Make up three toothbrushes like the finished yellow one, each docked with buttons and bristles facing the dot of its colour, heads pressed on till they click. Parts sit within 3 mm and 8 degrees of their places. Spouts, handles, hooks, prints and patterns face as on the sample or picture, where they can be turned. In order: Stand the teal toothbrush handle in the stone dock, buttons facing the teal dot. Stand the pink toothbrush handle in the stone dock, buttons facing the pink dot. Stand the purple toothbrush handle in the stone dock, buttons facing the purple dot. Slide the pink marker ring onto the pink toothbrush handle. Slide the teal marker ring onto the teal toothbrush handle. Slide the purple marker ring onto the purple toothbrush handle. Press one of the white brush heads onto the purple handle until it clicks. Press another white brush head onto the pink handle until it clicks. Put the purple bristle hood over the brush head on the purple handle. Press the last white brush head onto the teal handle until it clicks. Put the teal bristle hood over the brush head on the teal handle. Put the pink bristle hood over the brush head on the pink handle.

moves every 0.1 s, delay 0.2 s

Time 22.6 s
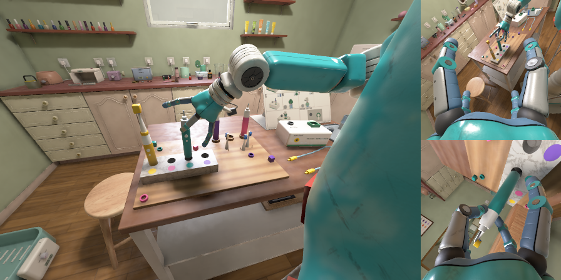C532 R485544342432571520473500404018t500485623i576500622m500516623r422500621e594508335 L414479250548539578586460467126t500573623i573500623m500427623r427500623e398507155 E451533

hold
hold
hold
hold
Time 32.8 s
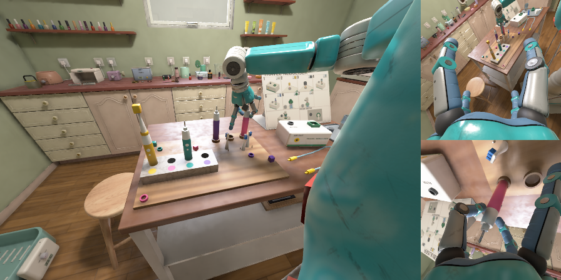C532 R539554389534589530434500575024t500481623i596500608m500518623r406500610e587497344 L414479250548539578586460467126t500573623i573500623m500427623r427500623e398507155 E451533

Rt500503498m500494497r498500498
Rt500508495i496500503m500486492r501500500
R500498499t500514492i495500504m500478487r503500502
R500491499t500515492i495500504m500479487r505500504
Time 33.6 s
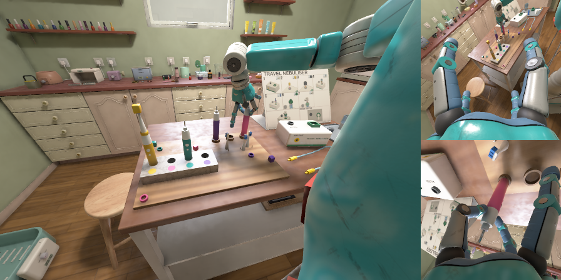C532 R539550388534589530434500575018t500483622i591500612m500515622r413500616e588496344 L414479250548539578586460467126t500573623i573500623m500427623r427500623e398507155 E451533

R482474486494484501500
R478476484494483502500i494500504r498500499e494487506
R476478482494483502500i494500503e494483507
R476480481494483502500e493487506
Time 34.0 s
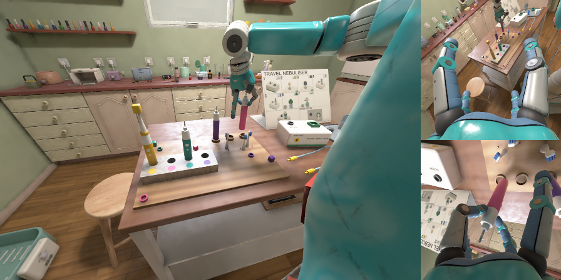C532 R532538384526592528419505559018t500483622i584500617m500515622r418500620e587489346 L414479250548539578586460467126t500573623i573500623m500427623r427500623e398507155 E451533

R476482482494483502500e490489506
R475482482495483502500t500515492i496500502e490488506
R475482481496483502500e488490506
R475482481496483502500e487493506
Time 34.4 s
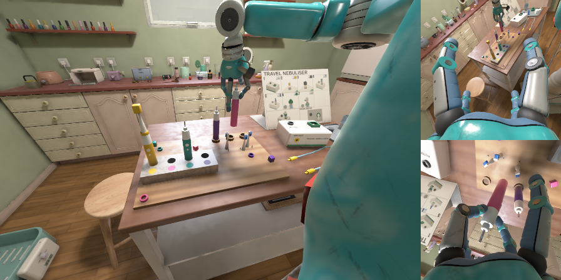C532 R521530376516595525407507535018t500483622i579500620m500515622r416500618e583483349 L414479250548539578586461467126t500573623i573500623m500427623r427500623e398507155 E451533

R476482481496483502500e486489506
R476481482497482503500
R475481482498482503500
R475482481498482503500e483498504
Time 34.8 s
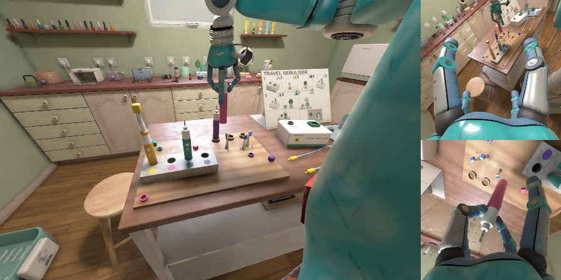C532 R510523367507597523401505509018t500484622i576500622m500515622r416500618e578479352 L414479250548539578586460467126t500573623i573500623m500427623r427500623e398507155 E451533

R475482481498483503500e484489505
R475482481499483503500e485489505
R476482481499482503500e481497503
R475482481499482503500e480500503
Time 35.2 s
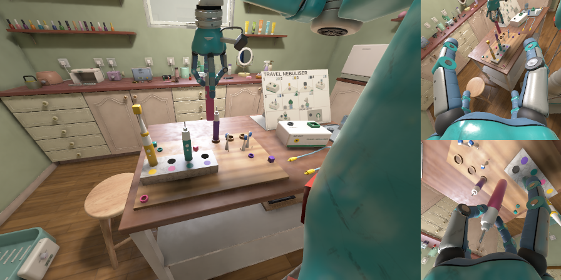C532 R498515359497598521402501481018t500484622i576500622m500515622r416500618e570475354 L414479250548539578586460467126t500573623i573500623m500427623r427500623e398507155 E451533

R475483481500482503500
R475483481500483503500
R475484481501482504500
R476496481502482504500
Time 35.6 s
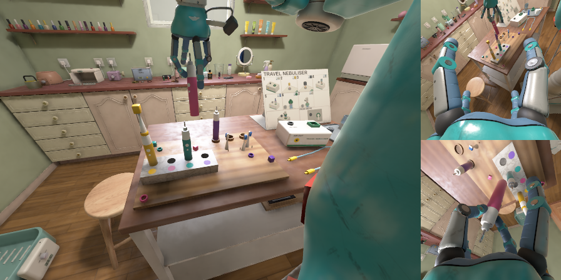C532 R487508351487597518411497455018t500484622i576500622m500515622r416500618e561475355 L414479250548539578586460467126t500573623i573500623m500427623r427500623e398507155 E451533

R477508482502483504500
R481519486502483504500
R486527489502483504500
R492532492503483504500
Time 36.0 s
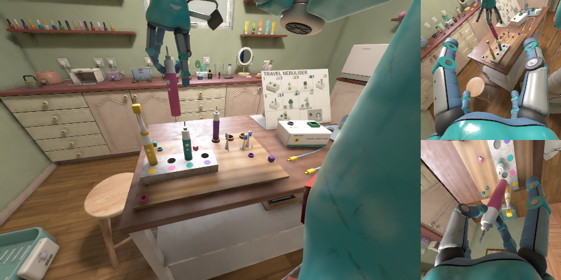C532 R476509343477596516426493433018t500484622i576500622m500515622r416500618e554479355 L414479250548539578586460467126t500573623i573500623m500427623r427500623e398507155 E451533

R495533494504483504500e510522496
R497534496504483504500e511525494
R498533497504483504500e513522494
R500531498504484505500e515515495
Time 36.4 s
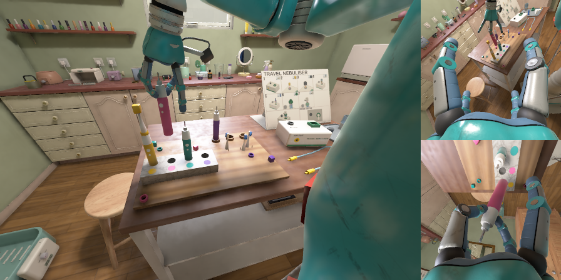C532 R471524340468594513447494416018t500484622i576500622m500515622r416500618e557489353 L414479250548539578586460467126t500573623i573500623m500427623r427500623e398507155 E451533

R501529499505486504500
R501524499504489503500
R500518499503491503500
R500513500502494502500
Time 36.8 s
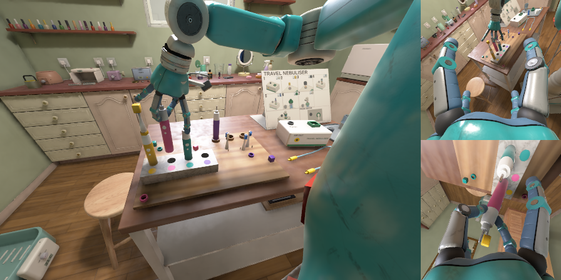C532 R471537339460591511468498405018t500484622i576500622m500515622r416500618e563495351 L414479250548539578586460467126t500573623i573500623m500427623r427500623e398507155 E451533

R501508500501497501500
R501504499
hold
hold
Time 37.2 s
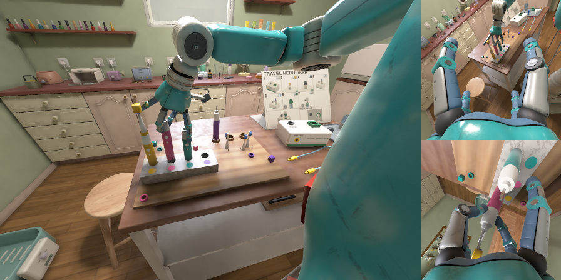C532 R471543339457589510476499403018t500484622i576500622m500515622r416500618e565497350 L414479250548539578586460467126t500573623i573500623m500427623r427500623e398507155 E451533

hold
hold
hold
hold
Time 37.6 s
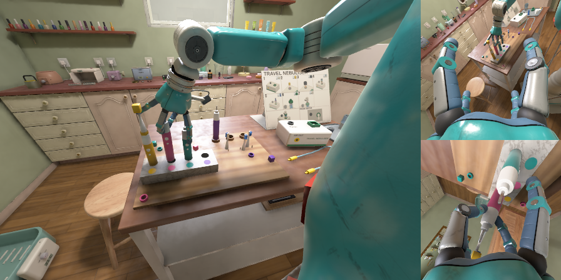C532 R471543339457589510476499403018t500484622i576500622m500515622r416500618e565497350 L414479250548539578586460467126t500573623i573500623m500427623r427500623e398507155 E451533

R501499499501500500500
R501501498502501500500
R501502498502501500500
R501501499
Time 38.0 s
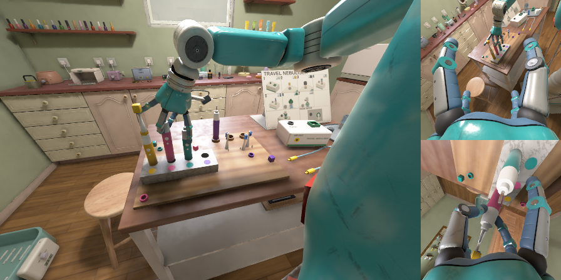C532 R471543339457589511476500403018t500484622i576500622m500515622r416500618e565497350 L414479250548539578586460467126t500573623i573500623m500427623r427500623e398507155 E451533

R501501500
hold
R500500500
R500500499
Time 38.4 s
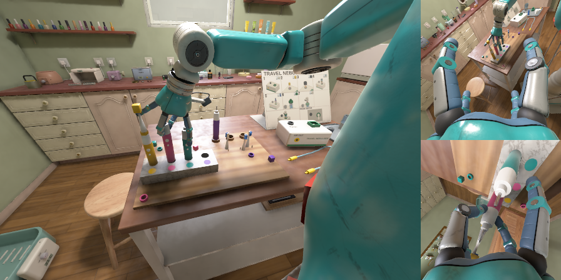C532 R471545339457589513475501403018t500484622i576500622m500515622r416500618e564498349 L414479250548539578586460467126t500573623i573500623m500427623r427500623e398507155 E451533

R501501499
R501503499
R501504500
R501504500
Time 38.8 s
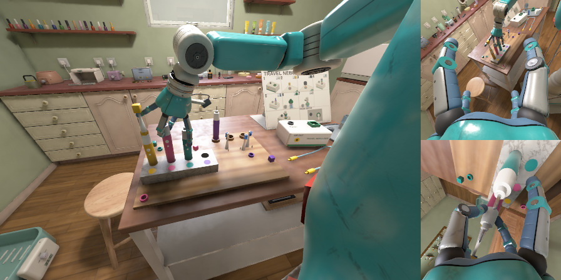C532 R471546339457589513475501403018t500484622i576500622m500515622r416500618e564498349 L414479250548539578586460467126t500573623i573500623m500427623r427500623e398507155 E451533

R500504499
R500504499i499500500m500480489
R501504499
R501504499
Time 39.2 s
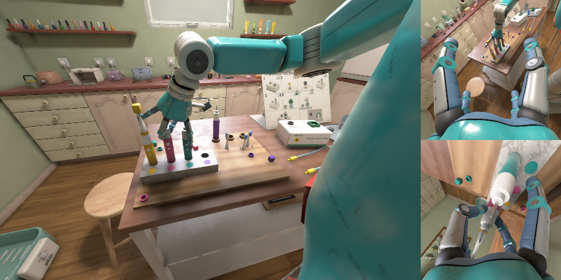C532 R471549339457589513475501403018t500484622i576500622m500515622r416500618e565500349 L414479250548539578586460467126t500573623i573500623m500427623r427500623e398507155 E451533

R501503500
R501501500
hold
hold
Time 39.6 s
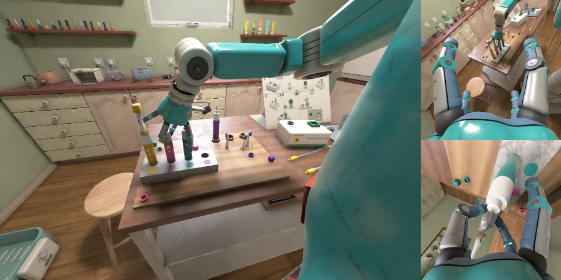C532 R471551339457589513475501403018t500484622i575500622m500515623r416500618e565501348 L414479250548539578586460467126t500573623i573500623m500427623r427500623e398507155 E451533

Rt500508496m500489495
Rt500499500m500499500
Rt500498500m500501500
Rt500497500m500503500
Rt500497500m500504500
Rt500494500i506500497m500508500r497500498
R500499499t500496500i511500494r493500494
